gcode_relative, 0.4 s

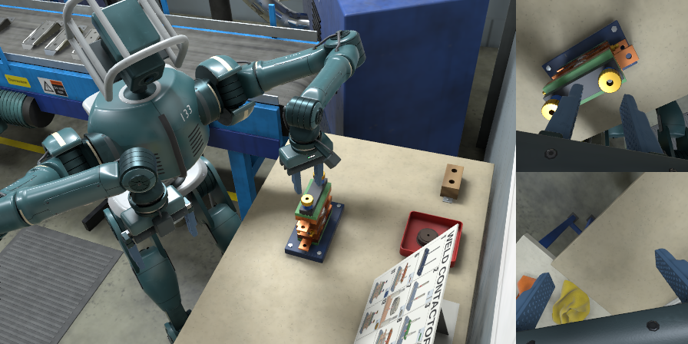R 385 -158 276, 0 0 -100, 0 100 0, 110. L 393 198 208, -1 0 -100, -22 -98 0, 42. Base. Camera 1063 -327 1076, -62 37 -69, 59 80 -11

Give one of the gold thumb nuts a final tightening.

T2 G91 G1 X4.7 Y-7.0 Z-22.4 A0.1 B-0.1 C35.5 S41.7
